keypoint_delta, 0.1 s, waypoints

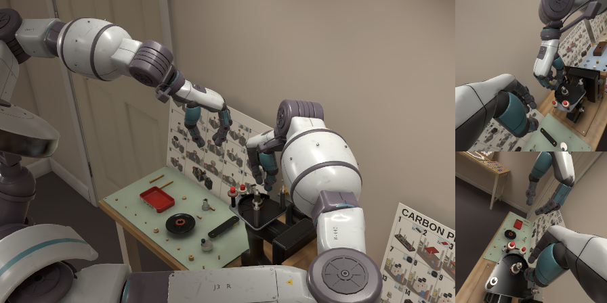R 54 866 1151, 1 100 -3, -51 3 86, 4, tips 22 40 153, 24 76 155, 8 54 93. L -81 784 1228, 1 100 0, -96 1 -29, 22, tips 21 -37 153, 33 -79 155, 9 -79 155. Base. Camera 1948, -2 56 83, 100 4 0

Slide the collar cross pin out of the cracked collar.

R502525497494501510498499502t500500500i499500500m500500500 L499499499498501500506500504t500500500i500500500m500500500 B500500500
